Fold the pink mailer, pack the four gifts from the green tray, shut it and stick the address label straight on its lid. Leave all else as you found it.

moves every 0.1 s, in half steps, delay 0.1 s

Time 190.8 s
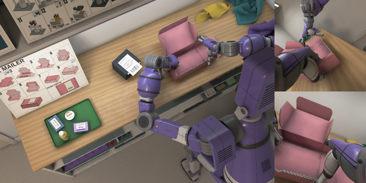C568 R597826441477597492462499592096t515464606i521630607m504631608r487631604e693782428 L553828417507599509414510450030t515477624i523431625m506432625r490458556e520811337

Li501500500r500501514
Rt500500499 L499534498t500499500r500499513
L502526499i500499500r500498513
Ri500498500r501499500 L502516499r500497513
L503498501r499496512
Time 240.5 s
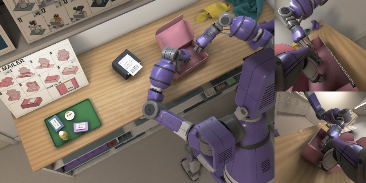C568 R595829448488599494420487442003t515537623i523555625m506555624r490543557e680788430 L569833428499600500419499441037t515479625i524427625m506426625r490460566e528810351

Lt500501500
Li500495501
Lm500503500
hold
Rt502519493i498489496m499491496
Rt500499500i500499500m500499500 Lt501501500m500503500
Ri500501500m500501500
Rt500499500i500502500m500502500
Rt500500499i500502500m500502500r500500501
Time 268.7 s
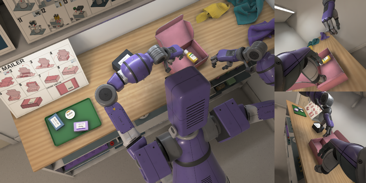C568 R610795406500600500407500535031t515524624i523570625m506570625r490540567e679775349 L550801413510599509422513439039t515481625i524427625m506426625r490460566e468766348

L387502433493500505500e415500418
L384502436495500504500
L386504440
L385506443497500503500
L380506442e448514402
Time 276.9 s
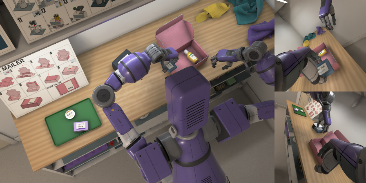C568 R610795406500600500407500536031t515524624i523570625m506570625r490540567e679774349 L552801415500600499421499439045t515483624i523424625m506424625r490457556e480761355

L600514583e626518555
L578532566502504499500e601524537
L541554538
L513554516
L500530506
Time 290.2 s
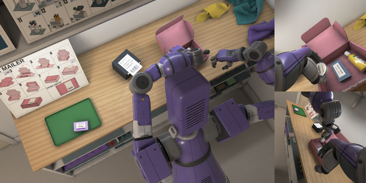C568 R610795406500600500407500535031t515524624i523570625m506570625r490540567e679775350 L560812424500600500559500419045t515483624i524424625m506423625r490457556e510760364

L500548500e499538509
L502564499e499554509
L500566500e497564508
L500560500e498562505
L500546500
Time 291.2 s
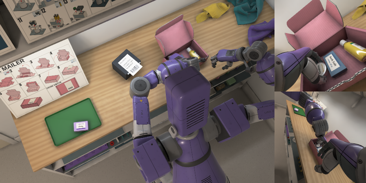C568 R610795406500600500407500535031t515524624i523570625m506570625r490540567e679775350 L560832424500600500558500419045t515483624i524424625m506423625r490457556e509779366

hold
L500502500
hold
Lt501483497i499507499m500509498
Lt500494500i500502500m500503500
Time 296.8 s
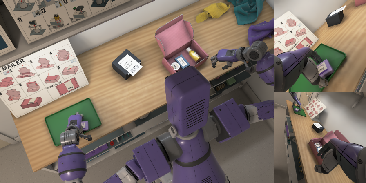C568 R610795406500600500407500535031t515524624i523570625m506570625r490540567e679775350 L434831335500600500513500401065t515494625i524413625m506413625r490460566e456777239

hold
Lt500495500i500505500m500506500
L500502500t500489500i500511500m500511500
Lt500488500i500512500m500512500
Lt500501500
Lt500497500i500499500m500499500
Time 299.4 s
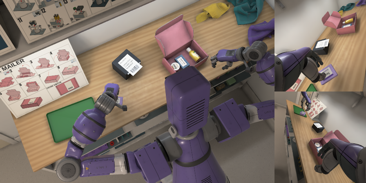C568 R610795406500600500407500535031t515524624i523570625m506570625r490540567e679775350 L485802368499600500488500401014t517465621i523436624m506436623r490457555e439769284

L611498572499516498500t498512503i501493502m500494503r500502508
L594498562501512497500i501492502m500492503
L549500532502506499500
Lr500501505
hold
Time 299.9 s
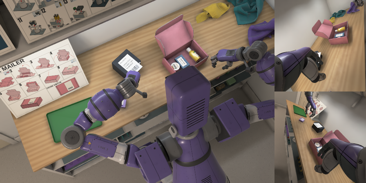C568 R610795406500600500406500535031t515524624i523570625m506570625r490540567e679775350 L503802380500600500480500402032t515476624i524430625m506429625r490459564e442765307

hold
hold
L486510493500498500500t500503500i500497500m500497500
L472520483500496500500t500508500i500492500m500492500
L455528473500494500500t500514500i500487500m500487500
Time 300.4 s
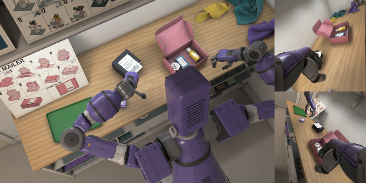C568 R610795406500600500407500535031t515524624i523570625m506570625r490540567e679775350 L500804379500600500481500402039t515480624i524426626m506426625r490460566e441767303

L444536468500494500500t500513500i500487500m500488500
L441540465500494500500m500492500
L443538465500494500500
L449534469498494501500
L458528476498494501500
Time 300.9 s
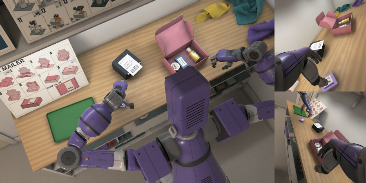C568 R610795406500600500407500535031t515524624i523570625m506570625r490540567e679775350 L485813370500600500487500401064t515493624i524413626m506414625r490460566e439773284

L475516486
L491506495
hold
hold
L498520501500498500500
L497542499
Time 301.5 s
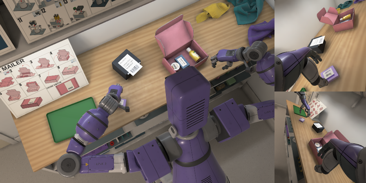C568 R610795406500600500407500535031t515524624i523570625m506570625r490540567e679775350 L482816368500600500489500401064t515493624i524413626m506414625r490460566e439775280

L499556498
L500558500e499510498
L500552500
L500538500
L500526500
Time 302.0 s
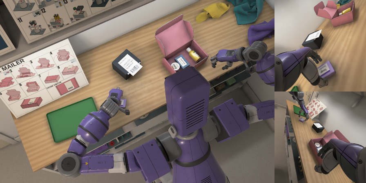C568 R610795406500600500407500536031t515524624i523570625m506570625r490540567e679775350 L482830368500600500489500401064t515493624i524413626m506414625r490460566e439778280

L500518500
hold
hold
hold
Lt500494500i500505500m500506500
Lt500488500i500511500m500511500
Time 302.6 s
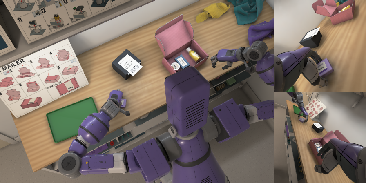C568 R610795406500600500407500535031t515524624i523570625m506570625r490540567e679775350 L482833368500600500489500401064t515493624i524413626m506414625r490460566e439779280

Lt500488500i500511500m500512500
Lt500489500i500512500m500512500
Lt500498499i499502499m500502499
Lt501485497i499506498m500506497r500500497
Lt503472493i498511498m500511496
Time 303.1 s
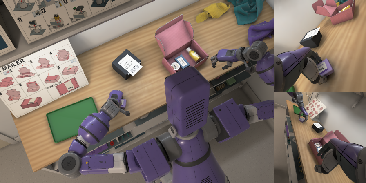C568 R610795406500600500407500535031t515524624i523570625m506570625r490540567e679775350 L482833368500600500489500401045t515484624i524424625m506424626r490460566e439779280

Lt503469492i499514498m499513496r500500497
L500490500t503469492i499516497m499516496r500500497
L500470500i499517496r500500497
L500440500t502469491r500500497
L500406500r500499497
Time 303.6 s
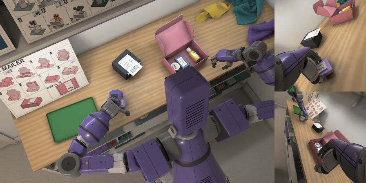C568 R610795406500600500407500535031t515524624i523570625m506570625r490540567e679775350 L482829368500600500489500401042t515482624i524425625m506425625r490460561e439777280

L509390507500502500500
L527394519500506500500i498516497r500499497
L552420539500514500500e502458575
L576460556500520500500
L593486566500524500500m500516495r500499499
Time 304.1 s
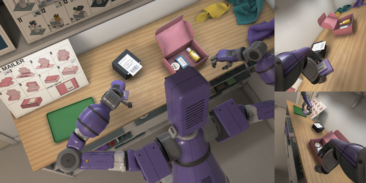C568 R610795406500600500407500535031t515524624i523570625m506570625r490540567e679775350 L490804374500600500482500402042t515482624i524425625m506425625r490459557e440768295

L597498569500526500500
L597498569500526500500
L596498567500526500500e541490608
L598498568502528499500e553488606
L597498569502526499500e558492597
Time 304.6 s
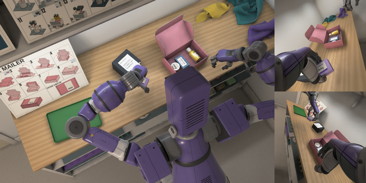C568 R610795406500600500407500535031t515524624i523570625m506570625r490540567e679775350 L516803392499600499459499409042t515482624i524425625m506425625r490458556e450765326

L597500569502526499500e566498594
L596498567501526497500e572502588
L597498569501526497500e578504581
L597498569502526499500e587506577
L597498571502526499500e592504569
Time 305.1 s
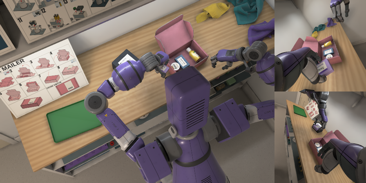C568 R610795406500600500407500535031t515524624i523570625m506570625r490540567e679775350 L542803411500600499438499421042t515482624i524425625m506425625r490458556e470765350

L597498571502526499500
L594502568502526499500e608508556
L593510566502526499500e615498545
L576524556504520499500e596492530
L540544531504510499500e552510516
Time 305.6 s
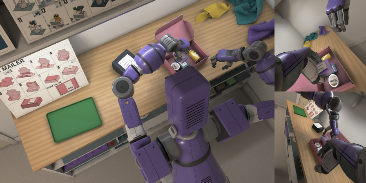C568 R610795406500600500407500536031t515524624i523570625m506570625r490540567e679775350 L568805429500600498421499439042t515482624i524425625m506425625r490458556e499765364

L512544514e516520507
L498524505
hold
hold
hold
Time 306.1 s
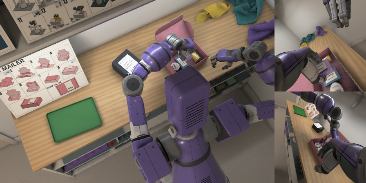C568 R610795406500600500407500536031t515524624i523570625m506570625r490540567e679775350 L571811432500600500419500441042t515482624i524425625m506425625r490458556e501768364

hold
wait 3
L498516501
L496532500
L496546500
L497550499
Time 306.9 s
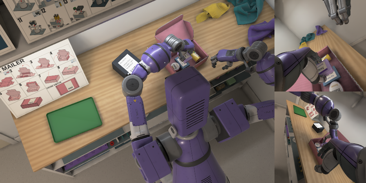C568 R610795406500600500407500535031t515524624i523570625m506570625r490540567e679775350 L570816432500600500419500441042t515482624i524425625m506425625r490458556e500771364

L500544500
L500534500
L500526500
L500518500e503502501
L500512500
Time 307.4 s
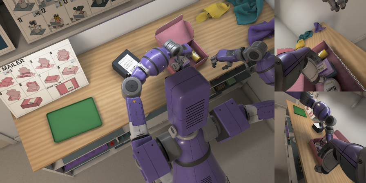C568 R610795406500600500407500535031t515524624i523570625m506570625r490540567e679775350 L570826432500600500419500441042t515482624i524425625m506425625r490458556e500776365

L500506500
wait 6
L502498499
hold
hold
L500500500
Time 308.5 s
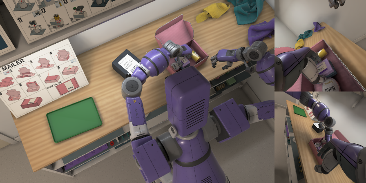C568 R610795406500600500407500535031t515524624i523570625m506570625r490540567e679775350 L570827432500600500419500441042t515482624i524425625m506425625r490458556e500776365

Lt501484497i500508499m499508498
Lt501500500i500501500m500501500
Lt500501500i500499500m500499500
Lt500501500i500498500m500498500
Lt500501500i500498500m500498500
Lt500502500i500497500m500497500
L500492500
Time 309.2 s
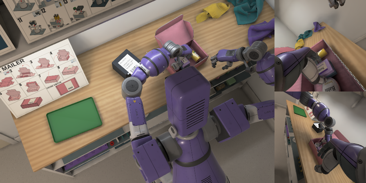C568 R610795406500600500407500535031t515524624i523570625m506570625r490540567e679775350 L571827432500600500419500441049t515485624i524422626m506422626r490458556e500776365

L500480500t500502500i499500500m500500499r500501502
L500460500t500500499i500501500m500501500r500501505
L500436500t500499500m500501500r500501505
L500416500r500501506
L500404500r500501505e510448498
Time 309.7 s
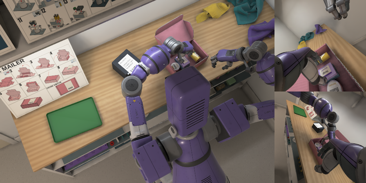C568 R610795406500600500407500535031t515524624i523570625m506570625r490540567e679775350 L570814432500600500419500441049t515486624i524422626m506421625r490459562e500770364

L483410494503488501500t500499500e484438487
L455434479506464498500r500500502
L432458469509446496500
L424464466509438494500
L426466467509438494500
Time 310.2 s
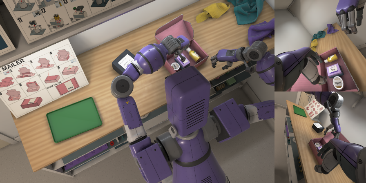C568 R609795406500600500406500535031t515524624i523570625m506570625r490540567e679775349 L558797426501600506444506417048t515485624i524422626m506421625r490460566e486753356

L426466467509438496500e450434445
L428468466509440496500e464440448
L426468467509438494500e465462456
L434470470507444495500e472486473
L448476478506454498500
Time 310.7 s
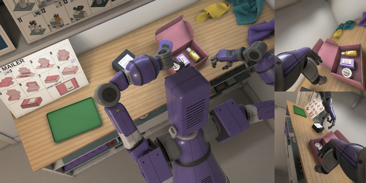C568 R610795406500600500407500535031t515524624i523570625m506570625r490540567e679775349 L539788418500599516497516401048t515485624i524422626m506421625r490460566e475741343

L466486486504470499500
L486494493
hold
hold
hold
hold
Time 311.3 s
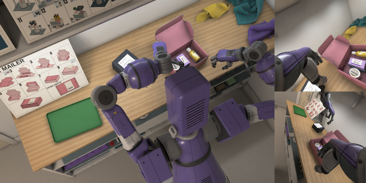C568 R610795406500600500407500535031t515524624i523570625m506570625r490540567e679775349 L534786416498598518510518402048t515485624i524422626m506421625r490460566e473740342

hold
hold
L500502500
L500502500500498500500
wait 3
B500496500
B500490500
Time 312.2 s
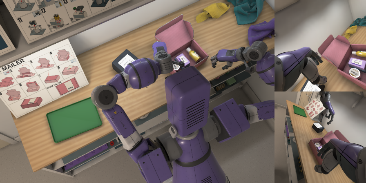C568 R610795406500600500407500535031t515524624i523570625m506570625r490540567e679775350 L534787416498598518511518402048t515485624i524422626m506421625r490460566e474740342

B500483500
B500476500
B501471500
B501467500
B501467501
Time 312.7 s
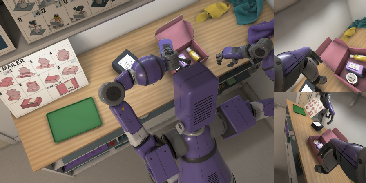C568 R620795411500600500407500535031t515524624i523570625m506570625r490540567e691775356 L544787421498598518511518402048t515485624i524422626m506421625r490460566e485740348

B500467501
B500469500
B500473500
B501479500
B501485500
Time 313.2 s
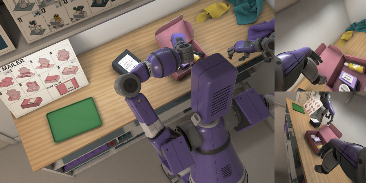C568 R634795420500600500406500535031t515524624i523570625m506570625r490540567e704775364 L559787429498598517511518402048t515485624i524422626m506421625r490460566e499740356

B500493500
hold
hold
hold
hold
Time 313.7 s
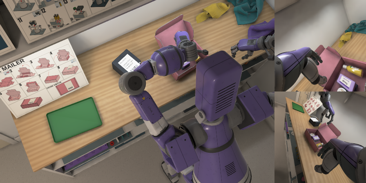C568 R636795421500600500406500535031t515524624i523570625m506570625r490540567e706775365 L561787431498598518511518402048t515485624i524422626m506421625r490460566e500740357

hold
hold
R496500501501498502500i501500500m500499500 L499498503
R481508512499486509500t500505500i501495500m500495500 L490484519500494500500
R465516525497472520500 L481470540500488500500
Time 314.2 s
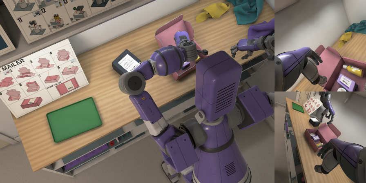C568 R636795421499600500406499534030t515524624i524569625m506569625r490540567e705775366 L561786431498598517511518402048t515485624i524422626m506422625r490460566e501739357

R445526539497456531500t500505500i500495500m500495500 L469472568500478500500
R431530549498446538500t500504500i500495500m500495500 L457484592500470500500e543504532
R423534555497440542500t500504500i500495500m500495500 L451494604500468500500e555510540
R422536557498440544500t499504500i500495500m500495500 L450498606500468500500e561520545
R425538554497444542500t499504500i500495500m500495500 L452500601503468501500e568534551
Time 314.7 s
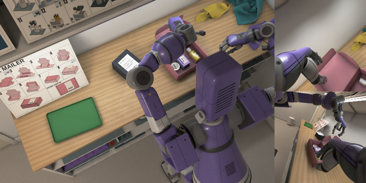C568 R618802432469595489406468489014t516531624i524561625m506561625r490540567e696776389 L550781453495599515534516407048t515485624i524422626m506422625r490460566e513742366

R426538551499446539500t500504500i500495500m500495500 L455500598503470501500e576554556
R448540536500460528500t500504500i500495500m500494500 L461514580503474501500e573558548
R470542521500476517500t500505500i500494500m500494500 L468528565501478502500e578552538
R485540510499488509500t500505500i499495500 L474534553503482501500
R491524506500494504500t500505500 L486546536503488501500
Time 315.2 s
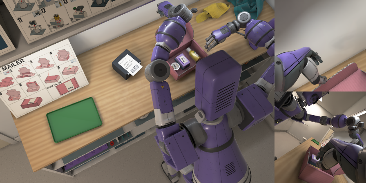C568 R603812442453583472427445459000t515538624i524553626m506552626r490540567e680780408 L539784474491599513555516418048t515485624i524422626m506422625r490460566e534755378

Rt500505500 L494556517
Rt501509497i499495498m500495498r500500499 L498538505
Rt502522490i497488495m499489494r500500497 L498516501
R500500500t503525488i497487494m499487493
Rt502518492i497490496m499491495r500500497
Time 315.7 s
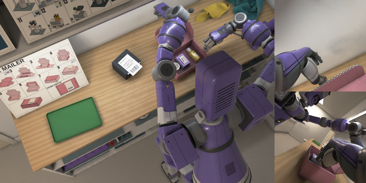C568 R602814442452583471429444458000t515544624i523550625m506549625r490540565e679780409 L538793478490599514558517420048t515485624i524422626m506422625r490460566e535760379

Rt501510496i498494498m500495497r500500497
Rt500498500i499499500m502502501r500500497
Rt499497500i500498499m500503501r500500497 L500498500
Rr500501497 L498498501
Rr500501499
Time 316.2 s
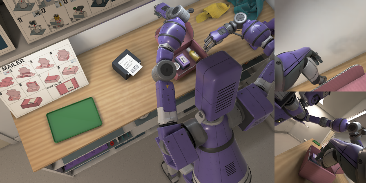C568 R602815442452583471429444458000t516544623i525551626m506548624r490540560e679780409 L538793478490599514558517420048t515485624i524422626m506422625r490460566e535760379

hold
Rm499501501
Rr500500501
R500506500m500502501 Lt500502500i500498500m500498500
R499520498i499499500 L498502501
R497528499 L501502497
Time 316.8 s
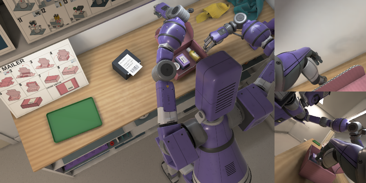C568 R602816442452583471429444458000t516544623i525551626m505549625r490541560e679781409 L538793478490599514558517420051t515486624i524420626m506420625r490460566e535760379

R497524499 L507502491
R500516500t500499500i499497499m500499501 L510496483500502500500
R500516500t500503499i499495499m500497500r500500501 L512492480497502499500
Rr500500502 L517484478
L523472471
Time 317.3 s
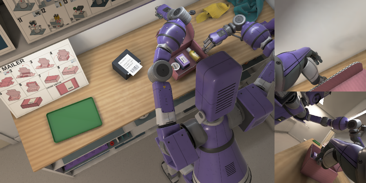C568 R601818442451582471429443458000t515543623i524549625m505550625r490541561e679781409 L541791474491599513557516420052t515486624i524420626m506420625r490460566e530757378

Ri499497499m500496499 L526462464e481460484
Ri499497499 L529462458e483460483
Rr500500501 L532468455
Rt500501500i499498499m500498500r500500499 L535474454
L535478452
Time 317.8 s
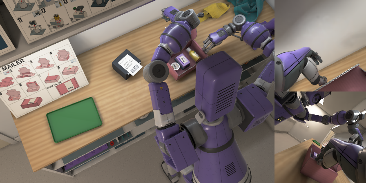C568 R601818442451582471430443458000t515543623i524549625m505549625r490541562e679782409 L549782462490599514557517420052t515486624i524420626m506420625r490460566e524748373

L536486451
Rt501505498i499498499m500496499 L536492451
Rr500500501 L538498450e496478489
Rt501506499i499498499 L539506448494500496500
L539516446486500493500
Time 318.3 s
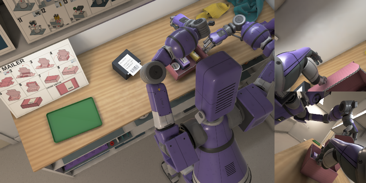C568 R601818442451582471430443458000t515542623i524548625m506550625r490541562e679781409 L559780448492599513557515420051t515486624i524420626m506420625r490460566e522743370

L540528445482500488500t500502501
L540536445482500488500
R500512500 L539540446486500491500t500502500
R500506500 L536542451e502510506
R503496507 L531544460e503504503
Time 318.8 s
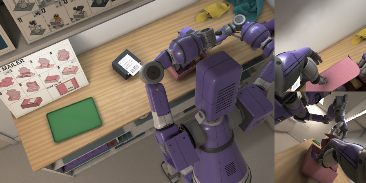C568 R601818442451582471429443458000t515542624i524548625m506549625r490541562e679781409 L570789432500600501558501419052t515487625i524420626m506420625r490460566e521746371

R512484523 L527542465503500503500e507508506
R514480531t501503499i499500500m500499499r500499501 L517532474506500504500e506504504
R509488518t501504499 L508516488e503504503
Rt501506498i499499499r500500501 Lt500499500e501504502
Rt501508497i499497498m500497498 L500502500
